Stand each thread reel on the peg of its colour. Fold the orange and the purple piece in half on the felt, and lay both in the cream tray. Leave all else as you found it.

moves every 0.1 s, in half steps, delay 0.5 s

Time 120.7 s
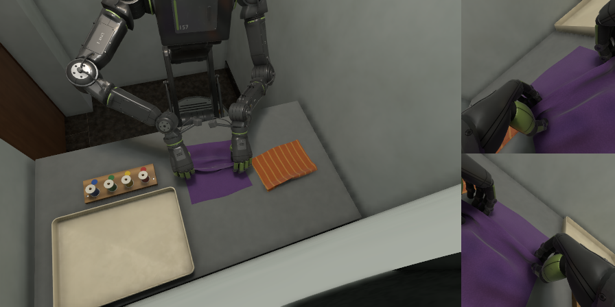C563 R477725343509599496536492407000t516539623i522554625m504555625r488549622l473551609e395657395 L523726353495599490477509597038t515479624i521428625m504426625r487429621l472428609e552698450

L499506508t500497501m500505500
L499506508
Lt501500501m500501500r500502500l500502500
Lt501497499i500504499m500502499r500507500l500507500
Lt502493498i500507499m500504499r500507500
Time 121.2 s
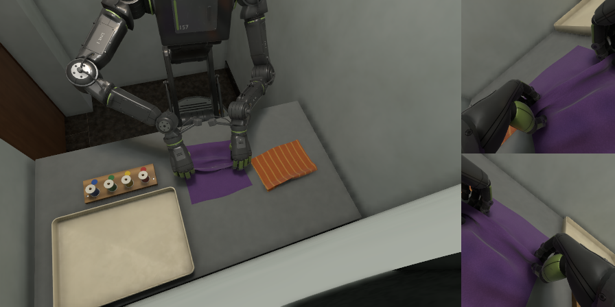C563 R477725343509599495536492407000t516539623i522554625m504555625r488549622l473551609e395657395 L522726355495599490477509597024t514473624i521435625m504434625r487435621l472433609e553699451

Lt502492498
hold
L502506502t501495499r500502500l501502500
Lt501497500
Lt501495499m500502500l500502500
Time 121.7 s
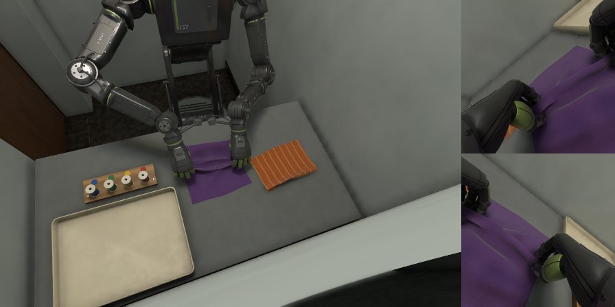C563 R477725343509599495536492407000t516539623i522554625m504555625r488549622l473551609e395657395 L522726356495599490477509597016t514469624i521439625m504437625r487441622l472439609e553699452

L502504502t502491498i499504499m500503499r500501500
R502496502 Lt502490497m500504499r500501500l500501500
R502494502 L502502502i500504499
L502500502i500504499r500502500l500501500
R500494500 L502498502t501494499
R500492502 L502496504m500502500l500501500
